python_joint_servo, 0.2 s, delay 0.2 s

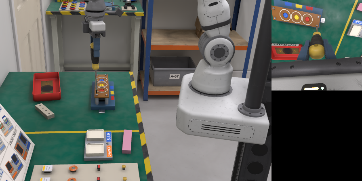R joints -11 12 116 0 52 -20, 488 82 235, 1 0 -100, -51 86 0, 31. Torso joints 500. Base. Camera 135 1241 691, 15 -88 -45, -98 -19 4
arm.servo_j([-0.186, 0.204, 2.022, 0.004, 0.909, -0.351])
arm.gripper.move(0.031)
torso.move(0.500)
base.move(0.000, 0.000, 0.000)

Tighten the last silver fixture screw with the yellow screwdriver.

arm.servo_j([-0.197, 0.200, 2.027, -0.002, 0.910, -1.270])
arm.gripper.move(0.000)
